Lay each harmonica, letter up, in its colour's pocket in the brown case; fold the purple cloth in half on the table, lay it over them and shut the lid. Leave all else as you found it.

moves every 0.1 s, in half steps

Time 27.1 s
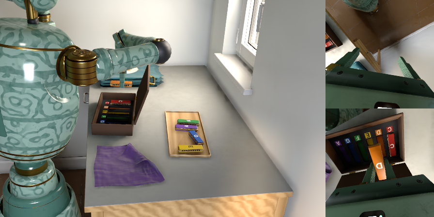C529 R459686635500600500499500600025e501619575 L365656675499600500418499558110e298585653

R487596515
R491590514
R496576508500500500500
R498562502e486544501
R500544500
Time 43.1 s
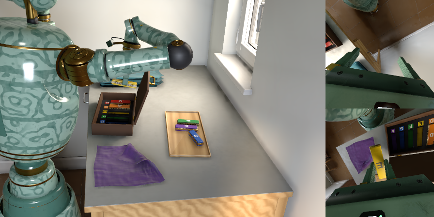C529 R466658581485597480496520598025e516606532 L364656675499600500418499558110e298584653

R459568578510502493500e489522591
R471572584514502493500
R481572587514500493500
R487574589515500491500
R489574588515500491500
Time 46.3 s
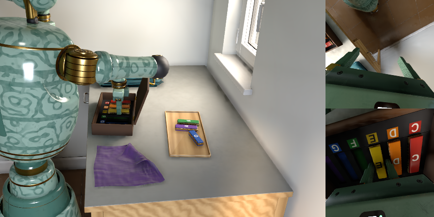C529 R457714627500600501498499600034e500634573 L364656674499600500418499558110e298584653

R500486496
R500450496
R508416498
R518404495500500498500
R530404494500500496500
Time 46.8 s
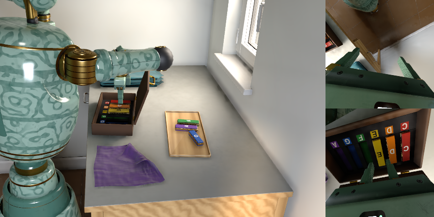C529 R460697626501600501498499600034e503625571 L364656674499600500418499558110e298584653

R541404492500500494500
R547402493500500494500
R547402493500500494500
R549404491500500492500
R553406491500500492500
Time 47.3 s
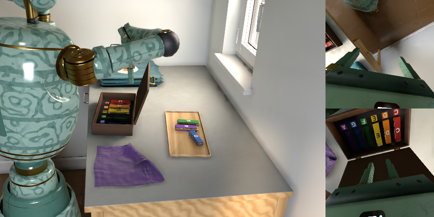C529 R473671624507600502498498600034e507607563 L364656675499600500418499558110e298584653

R561412492500502494500
R569420490498502496500
R579440487496504500500
R591464485494506506500
R597494486493508510500
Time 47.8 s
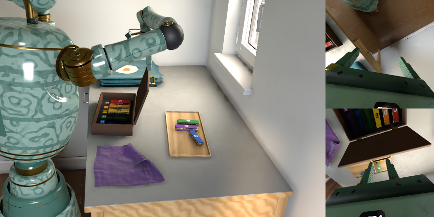C529 R494655621506600499502501600034e510597552 L364656674499600500418499558110e298584653

R595522484491508510500
R591546481494508508500
R585558481498506504500
R579568481502502502500
R575574480
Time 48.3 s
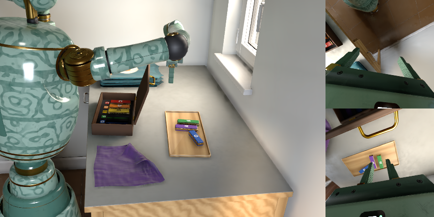C529 R517669616499600496507504600034e513604546 L364656674499600500418499558110e298584653

R569578480504500498500
R565580480
R561582480504502498500
R559584481506500498500
R551582483
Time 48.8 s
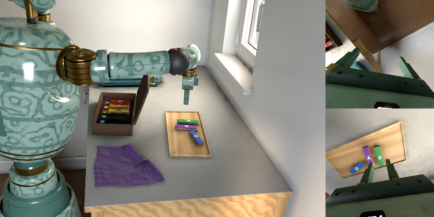C529 R534691610500600499507501600034e515616543 L365656675499600500418499558110e298584653

R537578488
R520560493
R508530496
R502506500
R500500500
hold
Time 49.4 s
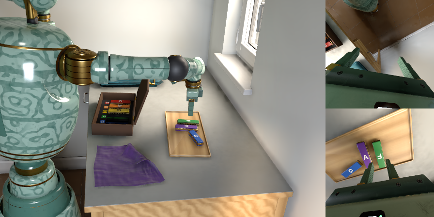C529 R538702609500600500507500600034e515623544 L364656674499600500418499558110e298584653

hold
hold
R494528500
R492556502
R494560500
R498548500
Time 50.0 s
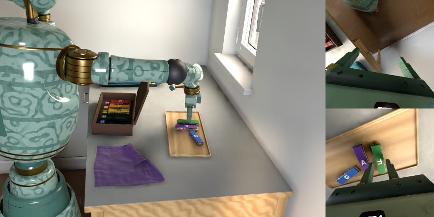C529 R537711609500600500507500600034e514628546 L365656675499600500418499558110e298584653

R498526500
hold
hold
R500498498500500500465
hold
